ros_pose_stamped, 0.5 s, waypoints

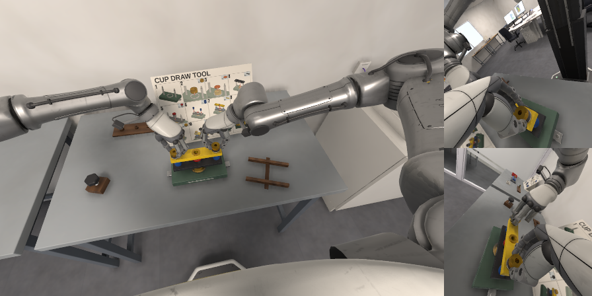R 552 -77 999, -2 -1 -100, 34 94 -1, 24, tips 15 31 134, 26 70 135, 7 71 135, -11 47 60. L 555 73 1000, 1 -1 -100, 57 82 0, 23, tips 15 -30 134, 26 -71 136, 7 -69 135, -12 -47 60. Base. Camera 131 -16 1554, 58 -12 -80, -20 -98 0
right_pose: {position: {x: 0.5523, y: -0.0774, z: 0.9987}, orientation: {x: -0.174, y: -0.985, z: 0.004, w: 0.008}}
right_gripper: {position: 0.0236}
right_thumb: {thumb_x: 0.0153, thumb_y: 0.0306, thumb_z: 0.1339}
right_index: {index_x: 0.0261, index_y: 0.0700, index_z: 0.1354}
right_middle: {middle_x: 0.0071, middle_y: 0.0706, middle_z: 0.1349}
right_ring: {ring_x: -0.0108, ring_y: 0.0467, ring_z: 0.0603}
left_pose: {position: {x: 0.5555, y: 0.0726, z: 0.9996}, orientation: {x: 0.299, y: 0.954, z: -0.004, w: 0.008}}
left_gripper: {position: 0.0234}
left_thumb: {thumb_x: 0.0153, thumb_y: -0.0304, thumb_z: 0.1340}
left_index: {index_x: 0.0258, index_y: -0.0708, index_z: 0.1360}
left_middle: {middle_x: 0.0069, middle_y: -0.0691, middle_z: 0.1351}
left_ring: {ring_x: -0.0116, ring_y: -0.0470, ring_z: 0.0601}
base: {forward: 0.0000, left: 0.0000, turn_left: 0.000}

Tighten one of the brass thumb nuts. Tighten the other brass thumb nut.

right_pose: {position: {x: 0.5522, y: -0.0785, z: 0.9976}, orientation: {x: -0.643, y: -0.766, z: 0.002, w: 0.001}}
right_gripper: {position: 0.0088}
right_thumb: {thumb_x: 0.0153, thumb_y: 0.0464, thumb_z: 0.1289}
right_index: {index_x: 0.0240, index_y: 0.0597, index_z: 0.1324}
right_middle: {middle_x: 0.0064, middle_y: 0.0630, middle_z: 0.1325}
right_ring: {ring_x: -0.0108, ring_y: 0.0461, ring_z: 0.0606}
left_pose: {position: {x: 0.5530, y: 0.0744, z: 0.9998}, orientation: {x: 0.735, y: 0.678, z: -0.001, w: 0.002}}
left_gripper: {position: 0.0081}
left_thumb: {thumb_x: 0.0157, thumb_y: -0.0463, thumb_z: 0.1290}
left_index: {index_x: 0.0239, index_y: -0.0578, index_z: 0.1320}
left_middle: {middle_x: 0.0067, middle_y: -0.0613, middle_z: 0.1322}
left_ring: {ring_x: -0.0111, ring_y: -0.0463, ring_z: 0.0604}
